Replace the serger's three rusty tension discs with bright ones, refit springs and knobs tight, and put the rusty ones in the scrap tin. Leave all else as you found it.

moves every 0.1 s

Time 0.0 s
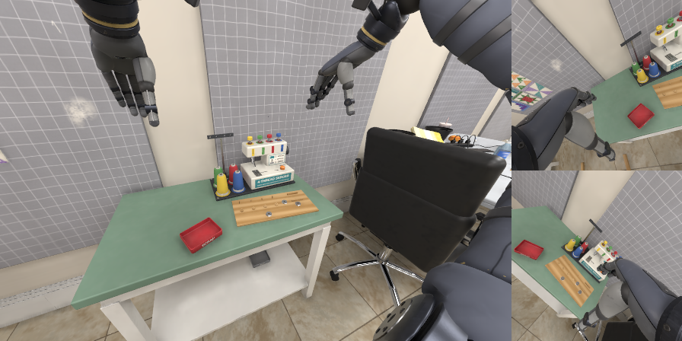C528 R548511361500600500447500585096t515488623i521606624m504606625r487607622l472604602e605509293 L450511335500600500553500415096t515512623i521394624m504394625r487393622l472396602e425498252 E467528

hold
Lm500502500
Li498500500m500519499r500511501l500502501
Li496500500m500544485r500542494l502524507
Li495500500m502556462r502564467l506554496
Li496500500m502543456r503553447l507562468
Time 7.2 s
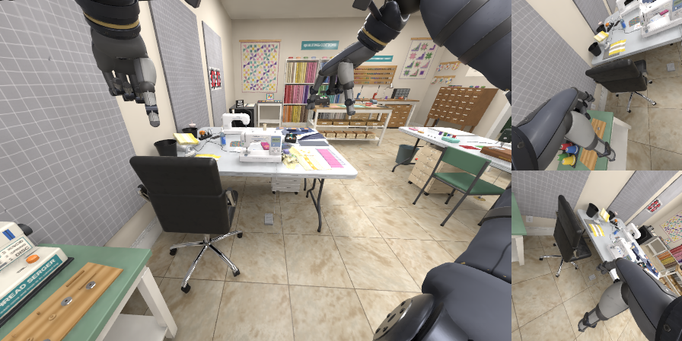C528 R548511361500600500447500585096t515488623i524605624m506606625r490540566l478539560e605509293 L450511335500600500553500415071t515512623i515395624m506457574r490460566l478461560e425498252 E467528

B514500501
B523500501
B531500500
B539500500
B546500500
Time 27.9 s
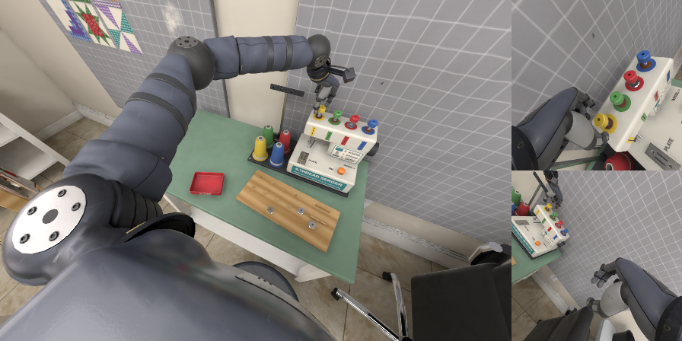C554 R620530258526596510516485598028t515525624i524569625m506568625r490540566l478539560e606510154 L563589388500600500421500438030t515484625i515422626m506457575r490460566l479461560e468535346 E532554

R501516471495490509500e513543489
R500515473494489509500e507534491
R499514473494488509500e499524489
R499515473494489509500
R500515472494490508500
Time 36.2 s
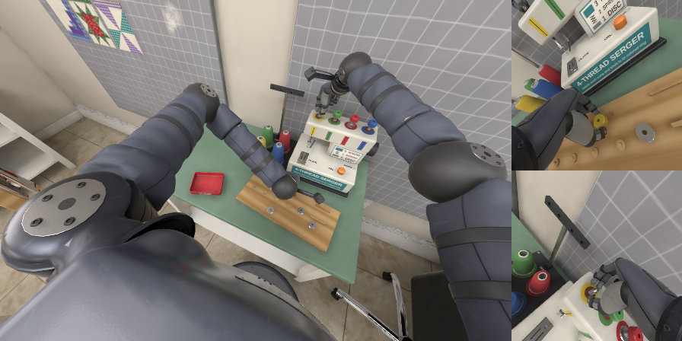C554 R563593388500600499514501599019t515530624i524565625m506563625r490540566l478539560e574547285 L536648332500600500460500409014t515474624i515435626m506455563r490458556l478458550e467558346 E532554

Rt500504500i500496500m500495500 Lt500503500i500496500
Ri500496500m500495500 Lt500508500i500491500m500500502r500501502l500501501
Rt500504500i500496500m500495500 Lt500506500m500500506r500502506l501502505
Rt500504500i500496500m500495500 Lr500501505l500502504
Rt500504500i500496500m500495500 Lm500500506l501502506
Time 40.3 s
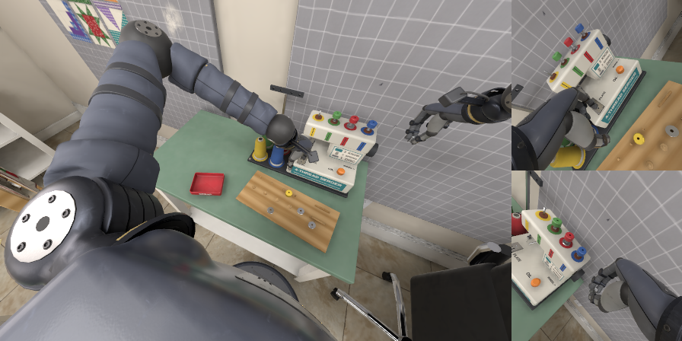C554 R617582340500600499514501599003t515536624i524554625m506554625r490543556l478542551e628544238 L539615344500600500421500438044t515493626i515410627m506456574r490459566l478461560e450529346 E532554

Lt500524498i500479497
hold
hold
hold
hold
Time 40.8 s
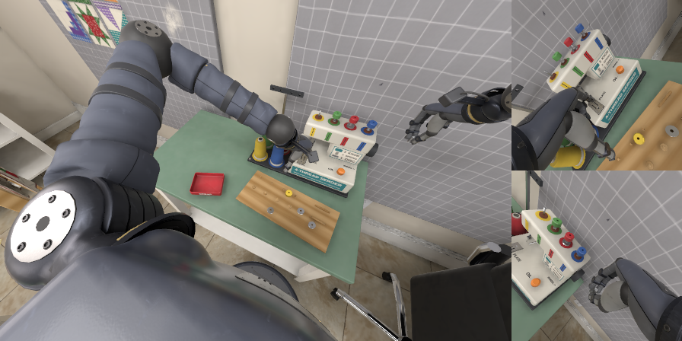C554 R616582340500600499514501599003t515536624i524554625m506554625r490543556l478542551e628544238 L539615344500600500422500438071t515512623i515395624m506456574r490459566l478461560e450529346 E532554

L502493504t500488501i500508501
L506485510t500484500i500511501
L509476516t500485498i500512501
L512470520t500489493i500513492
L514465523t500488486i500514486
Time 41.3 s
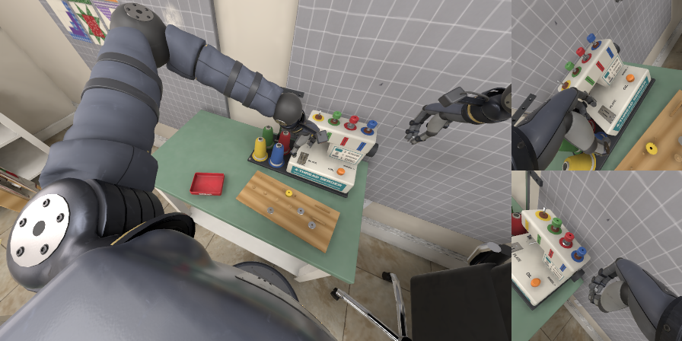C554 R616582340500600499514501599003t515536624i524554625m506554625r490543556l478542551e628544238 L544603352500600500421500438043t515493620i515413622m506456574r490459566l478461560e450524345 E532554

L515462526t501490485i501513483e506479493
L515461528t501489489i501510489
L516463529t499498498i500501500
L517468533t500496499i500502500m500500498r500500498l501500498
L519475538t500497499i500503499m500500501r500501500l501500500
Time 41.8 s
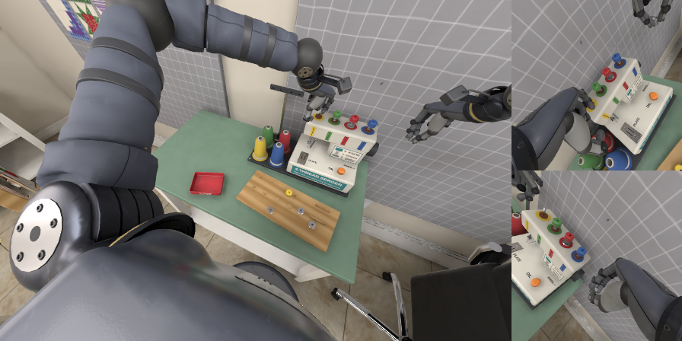C554 R617581340500600500514500599003t515536624i524554625m506554625r490543556l478542551e628544238 L553583369500600500422500438027t516482608i516424610m506456573r490459565l479461559e455515342 E532554

L521486542t501499498i501503496m499500500e525507502
L521496542t500497498i501506497m500500498r500500499l500499499e529513503
L518512537t500501499i500502499m500499500r500500501l500500501e527520504
L514527529t500498499i500503500m500500499r500499499l500500499e524524504
L507535516t501500500i500498501m500500502r500500501l500500501e515523504
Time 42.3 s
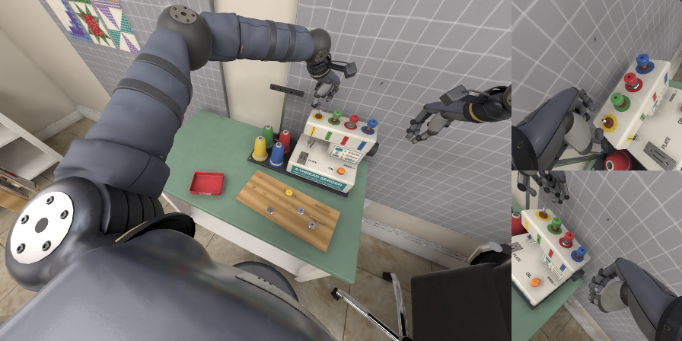C555 R616581340500600499514501599003t515536624i524554625m506554625r490543556l478542551e627544238 L563588388500600499421499438022t516479606i517429607m506456573r490460565l479461559e469524344 E532554

L502536505e507518503
L499529500
L499520499
L500512500
L500509500
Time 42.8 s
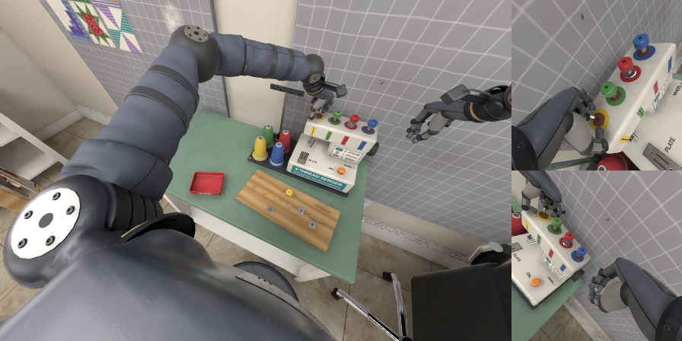C554 R616580340500600499514501599003t515536624i524554625m506554625r490543556l478542551e628544238 L563600389500600500421500438022t517479606i517427607m506456574r490460566l478461560e472531345 E532554

L500505500
hold
hold
Lt500495500i500504500
hold
Li500504500
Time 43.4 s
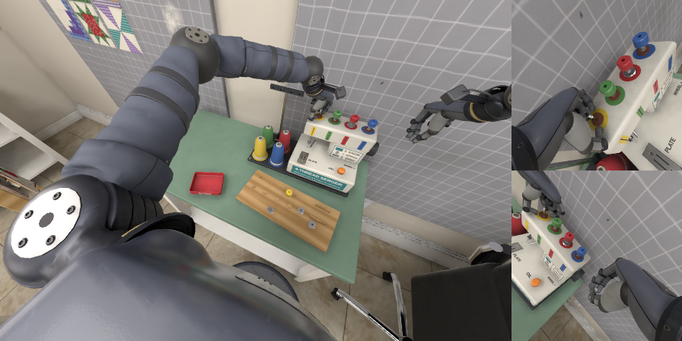C554 R616580340500600499514501599003t515536624i524554625m506554625r490543556l478542551e628544238 L563601389500600500422500438018t517476606i517430607m506456574r490460566l478461560e472531345 E532554

Li500504501
Lt500499500i500504501
Lt500498500i500504501
Lt500497500i500505500
Lt501497500i501505500
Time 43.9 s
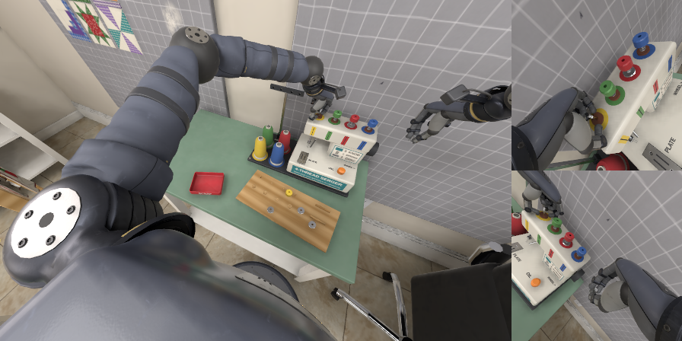C554 R616580340500600499514501599003t515536624i524554625m506554625r490543556l478542551e628544238 L563600389500600500422500438012t517473606i517435608m506456574r490460566l478461560e472531345 E532554

Lt501497500i501505500
Lt500500499i500501500
Lt500498499i500502499m500500497r500500498l501500498
Lr500500497
L500497500t500496499i500504499m500500497l501500497
L500489500m500500497r500500497
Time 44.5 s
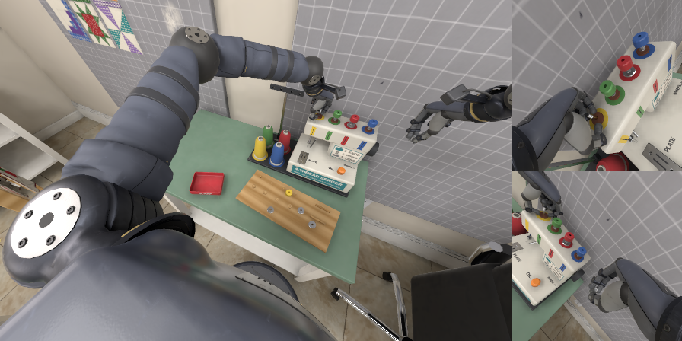C554 R616580340500600499514501599003t515536624i524554625m506554625r490543556l478542551e628544238 L563600389500600500422500438010t517471606i518436608m506456571r490460563l479461557e472531345 E532554

L500482500i501505498m500500497r500500497l500500498
L500479500m500500497l500500498
L500477500t500496498m500500497r500500497l500500498e499488498
L500474500e498486497
L494472496m500500497r500499498l500499498e491483497
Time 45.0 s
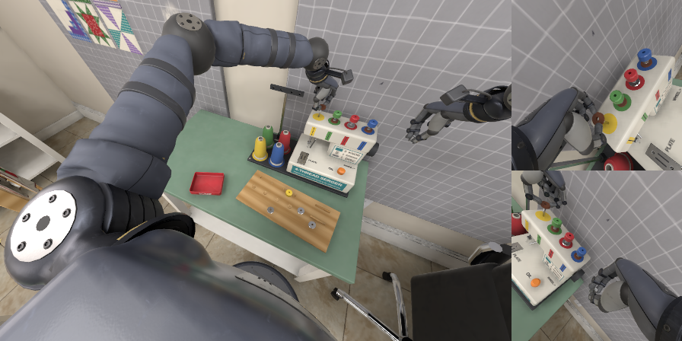C554 R616581340500600500514501599003t515536624i524554625m506554625r490543556l478542551e628544238 L563589389500600500422500438010t518471607i518437608m506456567r490460560l479460554e470526344 E532554

L483471490
L470479484
L459494478m500499499r500499499l500499499
L454506476
L453511477e451496494
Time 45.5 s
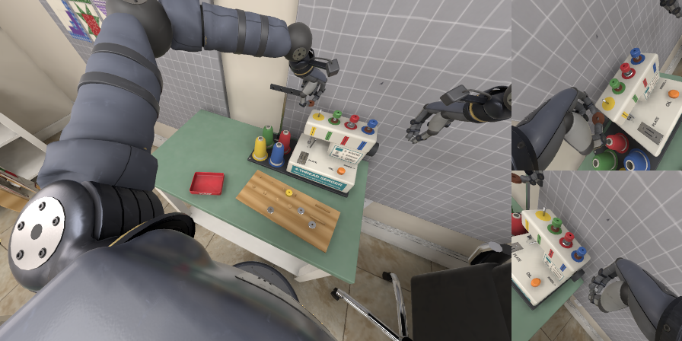C554 R617581340500600499514501599003t515536624i524554625m506554625r490543556l478542551e628544238 L546581379500600500422501438010t518471607i518437608m506455564r490459558l478459553e450518343 E532554

L454514478e452499492
L454517480e453508492
L454520482e452520492
L454523484e453525490
L454524486e455524486
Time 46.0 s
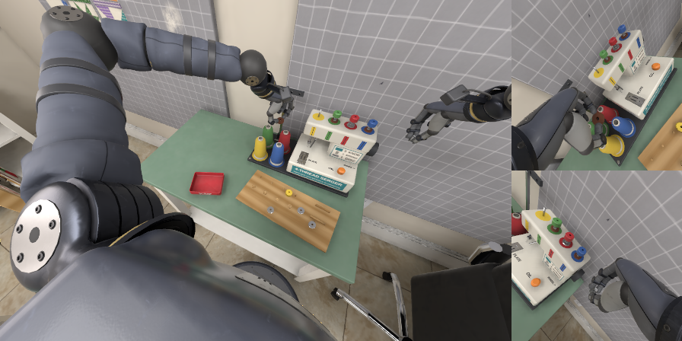C554 R617581340500600499514501599003t515536624i524554625m506554625r490543556l478542551e628544238 L520591369501600500422501438010t518471607i518437608m506455564r490459558l478459552e423525338 E532554

L455523486e454528482
L455523485
L455523485
L455524485
L455524485
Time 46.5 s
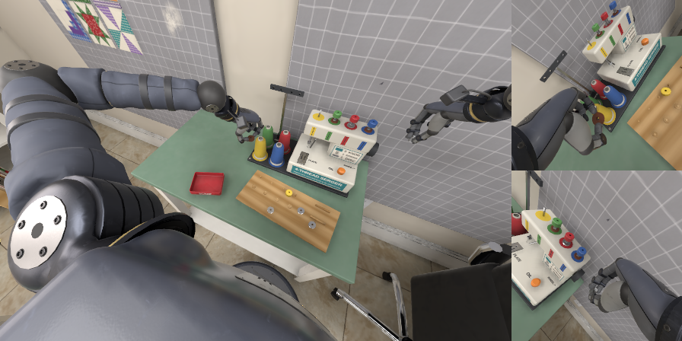C554 R617581340500600499514501599003t515536624i524554625m506554625r490543556l478542551e628544238 L497603362500600500422500438010t518471607i518437608m506455564r490459558l478459552e399539325 E532554

L455523485
L455523485
L455523485
L455523485
L455524486
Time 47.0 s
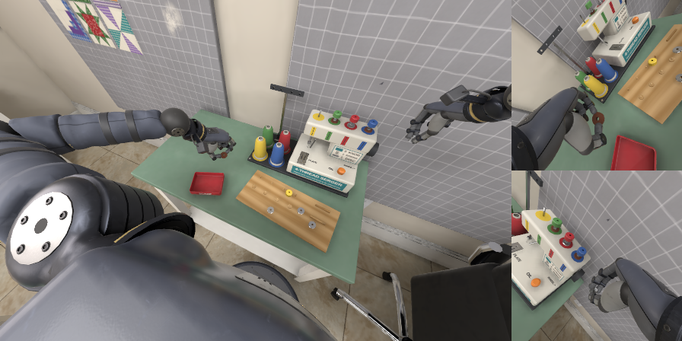C554 R617581340500600499514501599003t515536624i524554625m506554625r490543556l478542551e628544238 L469618353500600500422500438010t518471607i518437608m506455564r490459558l478459552e382551301 E532554

L456525486
L459529487
L465536489e494491482
L475542492e500483505
L486546496e507485526
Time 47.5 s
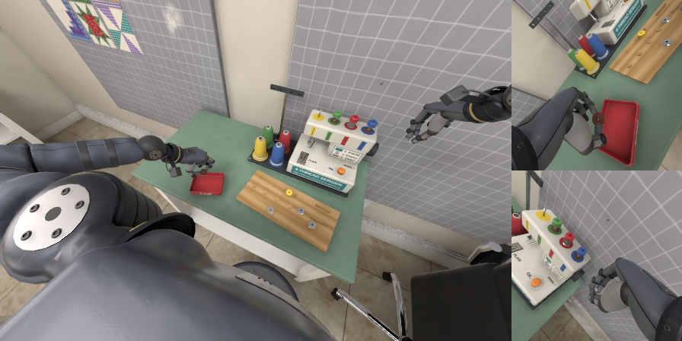C554 R617581340500600500514500599003t515536624i524554625m506554625r490543556l478542551e628544238 L449636347500600500422500438010t518471607i518437608m506455564r490459558l478459552e377549288 E532554

L494543499e510493531
L498535499e510501526
L500524499e508504518
L500515499
L500508500
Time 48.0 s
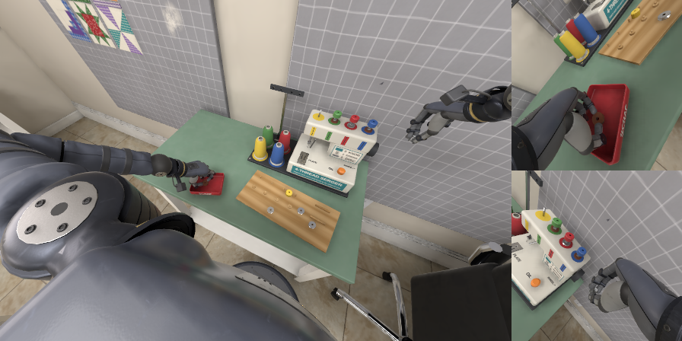C554 R617581340500600499514501599003t515536624i524554625m506554625r490543556l478542551e628544238 L447653346500600500421500438010t518471607i518437608m506455564r490459558l478459552e381549300 E532554

hold
hold
hold
L500500500t499498499i500502499
Lt500500499i500501500
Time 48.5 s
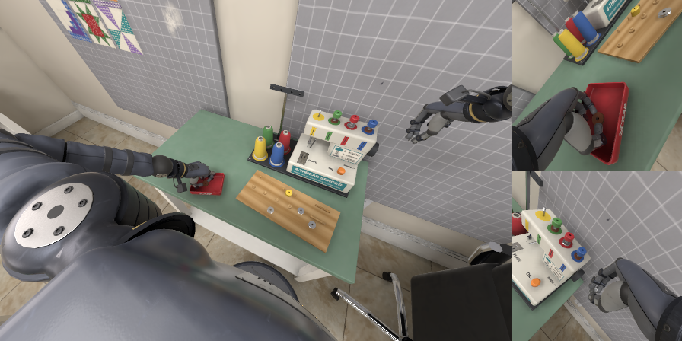C554 R617581340500600499514501599003t515536624i524554625m506554625r490543556l478542551e628544238 L447654346500600500422500438010t517471607i518436608m506455564r490459558l478459552e381550300 E532554

L500494500t500502500i500498500
L500485500t500503500i500497500
L502474499t500505500i500496500
L506466498t499508501i499492500m500501503r500500502l500500502
L522471492t499506500m500501506e498495494
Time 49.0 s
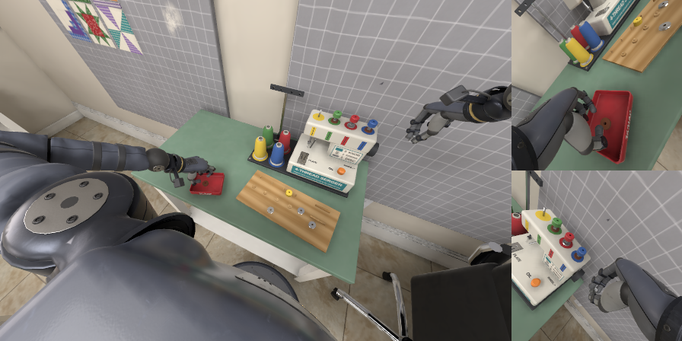C554 R617581340500600499514501599003t515536624i524554625m506554625r490543556l478542551e628544238 L449643346500600500422500438018t517476607i517432608m506455565r490459558l478459553e379545295 E532554

L540482487m500501507r500501506l501503504
L549491486t500500499m500500506l500501503
L551497485m500500504r500501505l500500503
L552499484r500500502l500500503
L552500483r500500502l500500502e535505551
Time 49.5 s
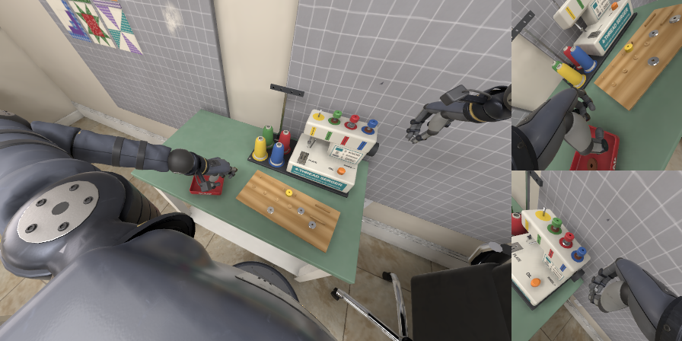C555 R617581340500600499514501599003t515536624i524554625m506554625r490543556l478542551e628544238 L474638337500600500421500438022t517479606i517427608m506456573r490460565l478460558e387548310 E532554

L552500483m500500501e540510549
L553500483l501500501e545515546
L553500483l501501501e551516543
L552500483
L552500483
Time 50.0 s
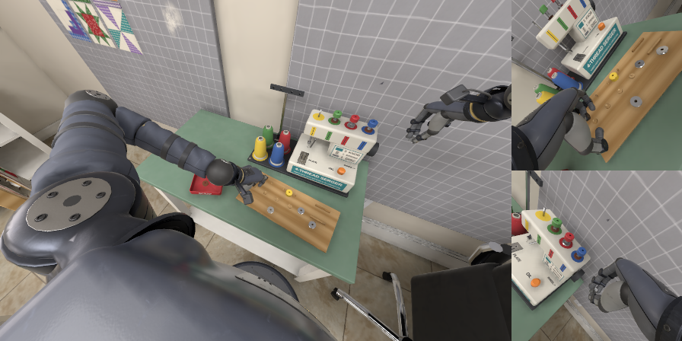C555 R617581340500600499514501599003t515536624i524554625m506554625r490543556l478542551e628544238 L503638328500600500422500438022t517479606i517427608m506457574r490460566l479461560e413556335 E532554

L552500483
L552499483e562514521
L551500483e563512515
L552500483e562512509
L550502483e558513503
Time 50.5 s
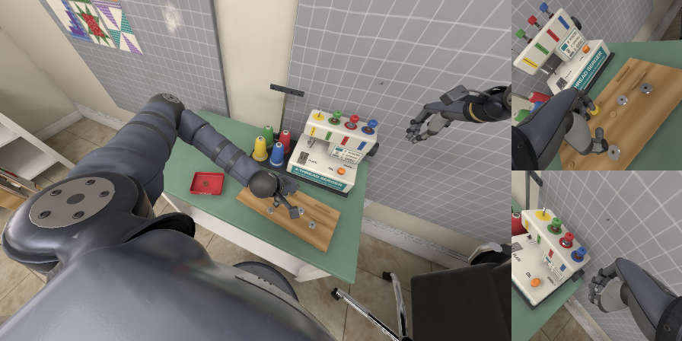C555 R616581340500600499514501599003t515536624i524554625m506554625r490543556l478542551e628544238 L532639318500600500422500438022t517479606i517427608m506457574r490460566l479461560e448564345 E532554

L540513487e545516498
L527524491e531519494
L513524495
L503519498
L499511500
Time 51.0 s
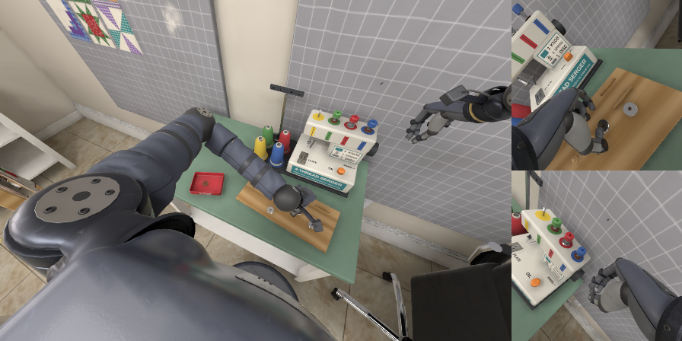C554 R616581340500600499514501599003t515536624i524554625m506554625r490543556l478542551e628544238 L545649314500600500422500438022t517479606i517427608m506457574r490460566l479461560e463573343 E532554

hold
hold
hold
L494497500500501500500
L486495500500502500500
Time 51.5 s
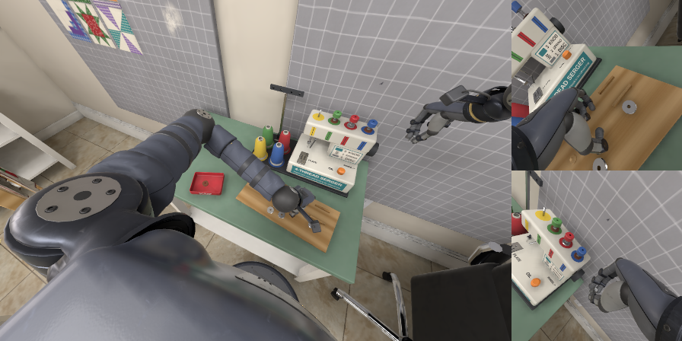C554 R616581340500600499514501599003t515536624i524554625m506554625r490543556l478542551e627544238 L544649314500600500421500438022t517479606i517427608m506457574r490460566l479461560e461573343 E532554

L476496500500504500500
L468498500500506500500e469490503
L462499500500507500500e462489501
L459500500500508500500e457489498
L462500500500507500500e459489496
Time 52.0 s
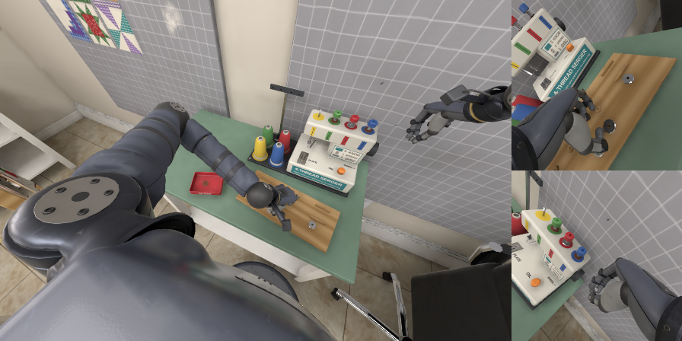C554 R616581340500600499514501599003t515536624i524554625m506554625r490543556l478542551e628544238 L526648314500600500415500448022t517479606i517427608m506457574r490460566l479461560e443568343 E532554

L468501500500505500500e465490495
L478503500500503500500
L487505500500502501500
L494504500
hold
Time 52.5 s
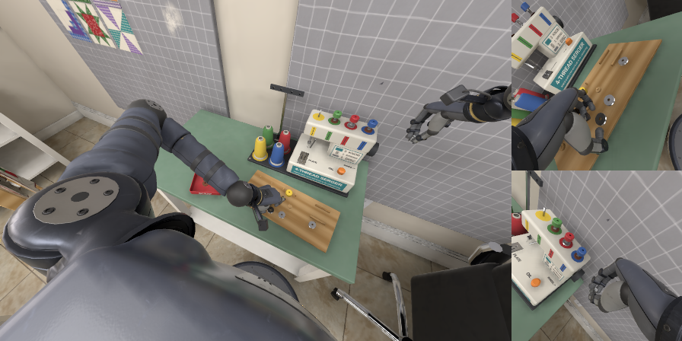C554 R617581340500600499514501599003t515536624i524554625m506554625r490543556l478542551e628544238 L515649314500600500412500453022t517479606i517427608m506457574r490460566l479461560e431565341 E532554

hold
hold
L502505501
L503511502
L502511501
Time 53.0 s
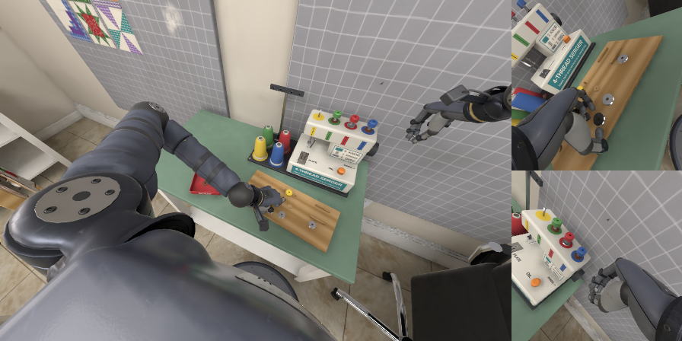C554 R616581340500600499514501599003t515536624i524554625m506554625r490543556l478542551e628544238 L516652315499600500412500453022t517479606i517427608m506457574r490460566l479461560e432567341 E532554

L501508501
L500504501
hold
hold
Lt500496500i500504500
Lt500495500i500505500
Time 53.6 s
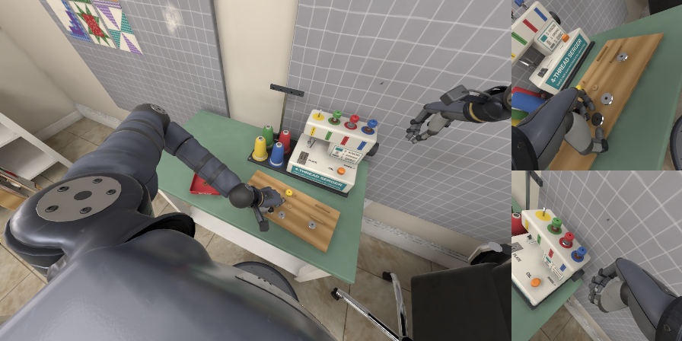C554 R616581340500600499514501599003t515536624i524554625m506554625r490543556l478542551e628544238 L516654315500600500412500453021t517479606i517428607m506457574r490460566l479461560e433568341 E532554

hold
L499501500i500504501
Lt500498500i500504501
Li501504501
Lt501497500i501505500
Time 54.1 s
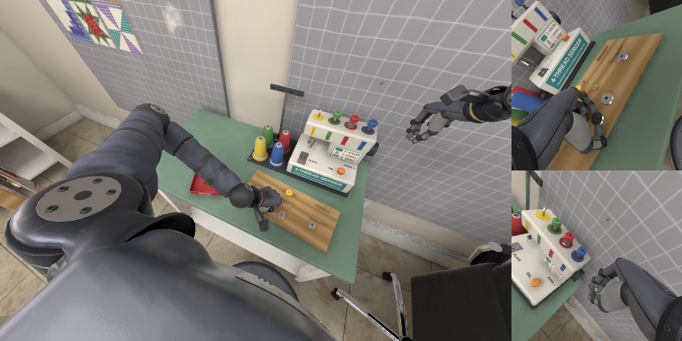C554 R616581340500600499514501599003t515536624i524554625m506554625r490543556l478542551e628544238 L516654315500600500412500453013t517474606i517435607m506457574r490460566l479461560e433568341 E532554

Lt501497500i501505500
Lt501500500i500501500
Lt500498499i500502499m500500498r500500498l500500498
Lt500497498m500500497r500500497
L500497500t500496499i500504499m500500497l501500497
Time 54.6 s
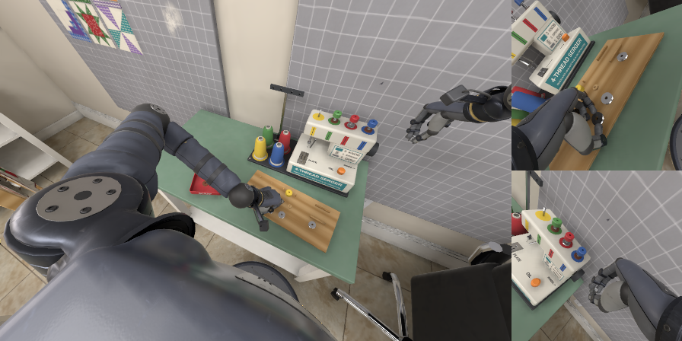C554 R616581340500600499514501599003t515536624i524554625m506554625r490543556l478542551e628544238 L516654315500600500412500453010t517472606i518436607m506456573r490460564l479461558e433568341 E532554

L500491500t500497499m500500497r500500497
L500481500i501505499m500500497r500500497l501499497
L501472502m500500497e496481504
L505463506500499500500m500500497r500500497l500500498e498474506
L508457512499498500500t500497498m500500497l500500498e497470505
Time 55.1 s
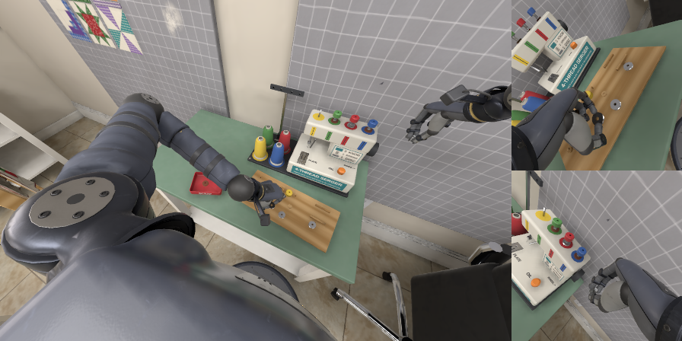C554 R617581340500600499514501599003t515536624i524554625m506554625r490543556l478542551e628544238 L517642316500600500412500452010t517471607i518437608m506456568r491460560l479460555e431560342 E532554

L513457521499498501500e502467505
L518460528499498501500m500499498r499499498l500499499
L522462533500498501500
L522464534500498501500
L522465535499497501500m500500499r500498499l500499499
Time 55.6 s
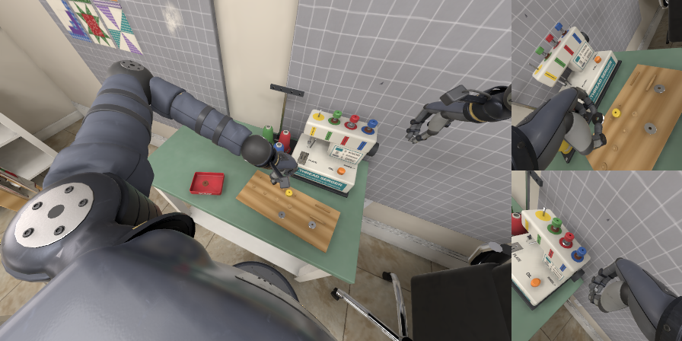C554 R616581340500600499514501599003t515536624i524554625m506554625r490543556l478542551e628544238 L527620332498600499414498449010t517471607i518436608m506455565r490459558l479460553e434544345 E532554

L522465535499497501500e513473502
L521465534499497501500e514474501
L521465534500497501500e514479501
L522466535500497501500e516480500
L522466535499497501500
